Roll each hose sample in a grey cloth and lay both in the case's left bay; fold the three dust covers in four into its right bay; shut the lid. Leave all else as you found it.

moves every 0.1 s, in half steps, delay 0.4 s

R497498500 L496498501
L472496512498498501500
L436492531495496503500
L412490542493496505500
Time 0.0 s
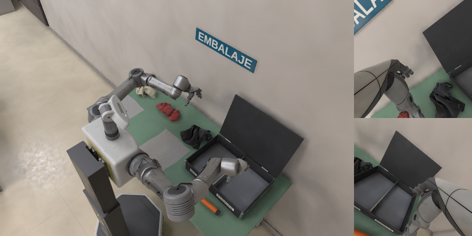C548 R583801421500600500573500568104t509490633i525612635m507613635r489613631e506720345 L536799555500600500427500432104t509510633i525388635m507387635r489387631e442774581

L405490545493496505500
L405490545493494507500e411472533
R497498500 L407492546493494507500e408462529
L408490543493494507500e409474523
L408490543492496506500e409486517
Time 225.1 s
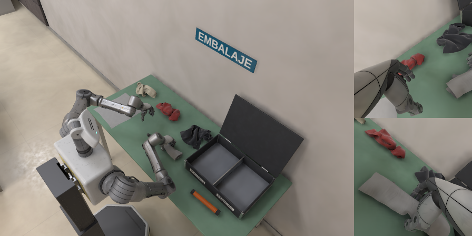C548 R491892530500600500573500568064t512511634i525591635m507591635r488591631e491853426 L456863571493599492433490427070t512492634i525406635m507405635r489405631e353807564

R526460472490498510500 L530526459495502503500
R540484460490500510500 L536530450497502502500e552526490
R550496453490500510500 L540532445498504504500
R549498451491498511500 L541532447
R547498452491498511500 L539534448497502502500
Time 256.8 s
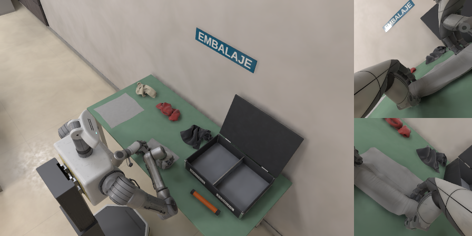C548 R487894492484597482566525571052t513518634i525586635m506586635r488586631e494861399 L450893523540581543445558440031t514475634i525428636m506428636r489435632e345852534

R502500499490500510500t502510500i500489500m500489500r500489500 Lt502475493
R500498500491500509500t500504500i500495500m500495500r500496500 Lt502475493
R500498500493500505500t501510498i499495499r500497500 Lt502475493
R499500498497500502500t502521495i499490497m500494498r500497500 Lt502475493
Rt503526493i499487497m500492498 Lt502475493
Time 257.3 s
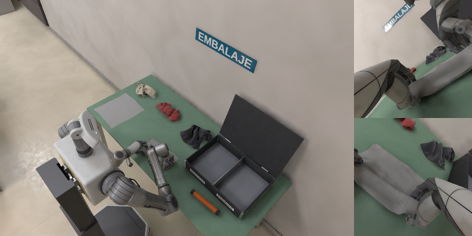C548 R487894492475593472562538569035t514526634i525576635m506577635r489575631e495859404 L450893523540581543445558440031t514475634i525428636m506427636r489435632e345852534

Rt503525493 Lt502475493
Rt503525493 Lt502475493
Rt503525493i498486496 Lt502475493
Rt503525493 Lt502475493
Rt503525493r500499500 Lt502475493
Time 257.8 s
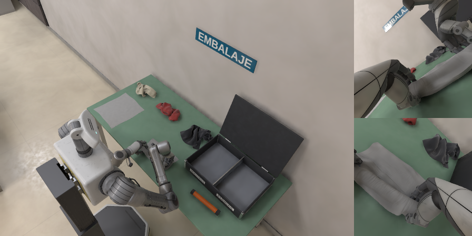C548 R487894492472591468560542567033t514525635i525574636m507575636r489568632e495859405 L450893523540581543445558440031t514475634i525428636m506427636r489435632e345852534

Rt503526493 Lt502475493
Rt503526493 Lt502480495i499511497m500506498r500497500
Rt503526493 L500496500t500492498i499500499m500498499r500489500
Rt503526492 L500496500498498501500t499504500i499491500m500491500r500487500
Rt503526492 L500496500t499508500i499489500m500489500r500489500
R499498496505500497500t503526493m500491497 L500496500498498501500t498510500i500489500m500491500r500489500
R495496493510498490500t503526493 L500496500498498501500t500502500i500501500m500502500r500499500
R494496492514498488500t503526493 L500496497497498502500t500499500i500501500m500502500r500497500
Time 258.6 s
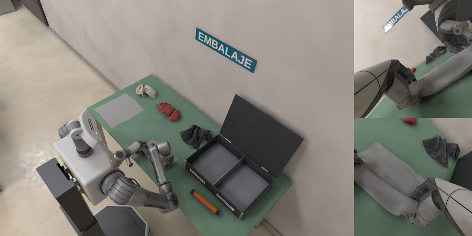C548 R487894492472591468560542568033t514525635i525574636m507575636r489567631e495859405 L450893523539581543445558440032t514474634i525427636m506426636r489429632e345852534

R494496492515500487500t503526493 L500496497496500505500t500501500i500499500m500499500r500496499e507496507
R494496492515500487500t503526493 L499496498493500507500t499506500i500493500m500493500r500492499e510492510
R494496492515500487500t503526493m499491497 L499496498490500510500
R494496492515498487500t503526492 L499498498488500511500
R494498492515500487500t503526492 L499498498486500512500t500501500
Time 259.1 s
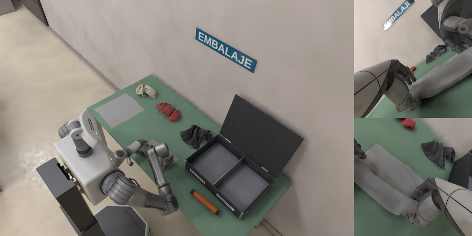C548 R487894492479595475563533571033t514525635i525574636m507575636r489567631e494860400 L450892523537583541445555437045t513481634i525419636m506420636r489419632e346852535

R494498495515500487500t503526492 L499498498486500512500
R495498493515500487500t503526493 L498498497488500511500t500499500
R494498492515500487500t503526493 L498498497488500511500
R494498492515500487500t503526493e496502473 L500498497488500511500
R494498492515500487500t503526493 L500498497486500512500
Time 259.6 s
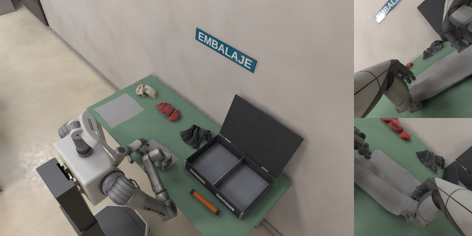C548 R486894491491599490566514574033t514526635i525574636m506575636r489567631e492863393 L450892523528591532440542432058t512487634i525413636m506413636r489412631e346850537

R494498492514500488500t503526493 L499498498486500512500
R494498492514500488500t503526493 L499500498489498513500
R493498493515500487500t503526492 L499500498489500513500
R494498492515500487500t503525492 L500498497488500511500e513490515
R494500492515500487500t503525492 L499498498488500511500
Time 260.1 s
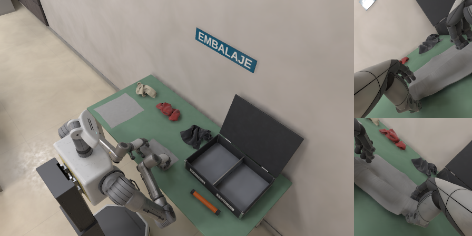C548 R485893490504600504566495575033t514526635i525574636m506575636r489567631e490864385 L449893522518596520436527428057t513486634i525413636m506413636r489412631e348848539

R495500493515500487500t503525493 L499500498486500512500
R495498493516500488500t503525493 L499500498486500512500
R494498492515500487500t503525493 L499498498488500511500
R493500493515500487500t503525493e494500477 L499500498488500511500
R494500495515500487500t503525493 L499500498488500511500
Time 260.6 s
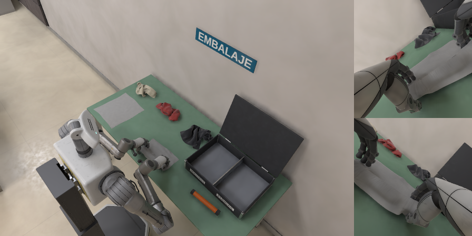C548 R484893489516597517564476573033t514526634i525574636m506575636r489567631e487866378 L449893521507599509434511426057t513486634i525413636m506413636r489412631e351846541

R494500492515500487500t503525493 L499500498488500511500
R494500492515500487500t503525493 L499500498486500512500
R495500493515500487500t503525493 L499500498486500512500
R495502493516500488500t503525493 L499500498488500511500
R495502493516500488500t503525493 L500500497488500511500
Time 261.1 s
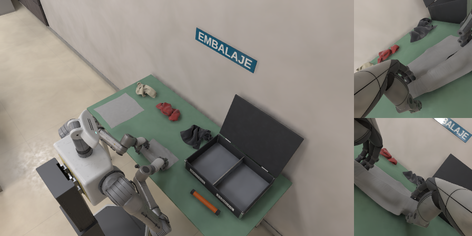C548 R483893488528591531560458568033t514526634i525574636m506575636r489567631e484866372 L448894521496600496434495425057t513486634i525413636m506413636r489412631e354844543

R497500495510500490500t503525493 L500500497491500509500
R498500497t503525493 Le507494507
Rt503525493
Rt503525493 Lm500499500
Rt503525493 Li500500499
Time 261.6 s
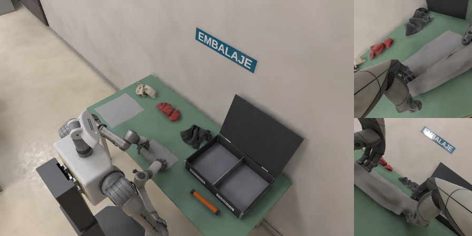C548 R483893487538582543554442561033t514526634i525574635m506575636r489567631e481867367 L448894520486598484435479427057t513486634i525413636m506413635r489412631e357842545

Rt503525493 Lt500499500i500501499m500501500r500501500
Rt503525493 L501500502497502502500t501495500i500505500m500505500r500505500
Rt503525493 L505500504493506505500
Rt503525493 L507498507493508507500t501495500i500505500m500505500r500505500
Rt503525493 L507498507493508507500t501495500i500505500m500505500r500505500
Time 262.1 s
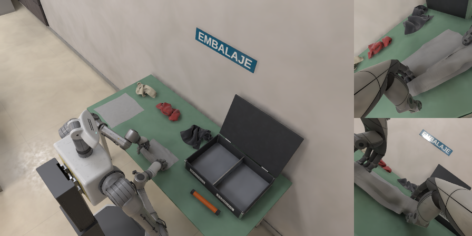C548 R483893487539581544553442561033t514526634i525574635m506575636r489567631e481867367 L448894520485598484435478427057t513486634i525413635m506412635r489412631e357842546

Rt503525493 L505500504493504507500t501493500i500508500m500507500r500508500
Rt503525493 L504500502491500509500t502491500i500510500m500509500r500510500
Rt503525493 L501500502490500510500t502489500i500511500m500511500r500511500
Rt503525493 L500500500491500509500t502490500i500506500m500504500r500504500
Rt503525493 L499498498495500506500t500499500i500507500m500505500r500504500
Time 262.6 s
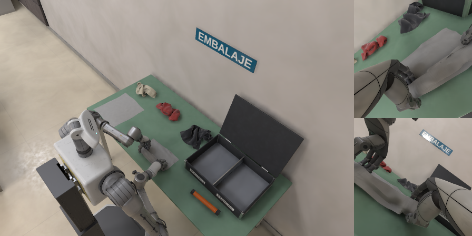C548 R483893487539581544553442561033t514526634i525574635m506575636r489567631e481867367 L449894522478595478433469432041t514478634i525421635m506421635r489420631e360839548

Rt503525493 Lt501489497i500507498m500504499r500505500
Rt503525493 L499500498t502480495i499512497m500507498r500506500
Rt503525493 Lt503471492i498515495m500508497r500505500
Rt503525493 Lt503472492
Rt503525493 Lt503472493
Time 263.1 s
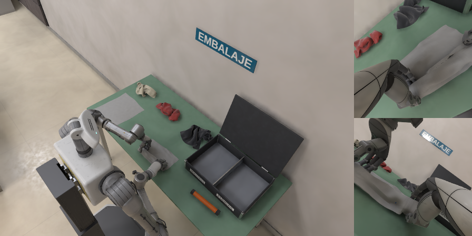C548 R483893487539581544553442561033t514526634i525574635m506575636r489567631e481867367 L449894522472592472435461435033t514477635i525428636m506428636r489431631e363838549

Rt503525493 Lt503472493
Rt503525493 Lt503472493
Rt503525493 Lt503472492
R499498498501502502500t502519495i499491498m500495498r500503500 Lt503472492
R500496500500506503500t500505498i500500499m500502499r500510500 Lt503472492
R500494500498510504500t499495500i500507500m500507500r500515500 Lt503473492
R500494500496510505500t500501500i500501500m500499500r500505500 Lt503473492
R501494502490506510500t499496500i500503500m500501500r500503500e498504518 Lt503473492
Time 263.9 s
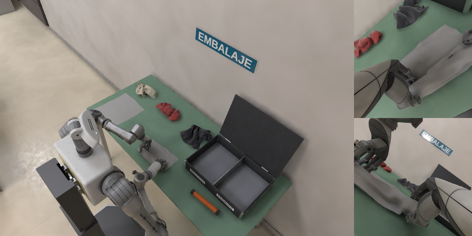C548 R483893487539581544554442561033t514526634i525574635m506575636r489567631e481867367 L449894522472592472435461435032t514476635i525428636m506428635r489435631e363838549

R502496503483502517500t499495500i500504500m500503500r500503500 Lt503473493
R504496502479500519500t499491500i500508500m500508500r500508500 Lt503473493
R503498500478500521500t499492500i500508500m500508500r500508500 Lt503473493
R502498503479500522500e513498532 Lt503473493
R502498503479500522500r500503500 Lt503473493
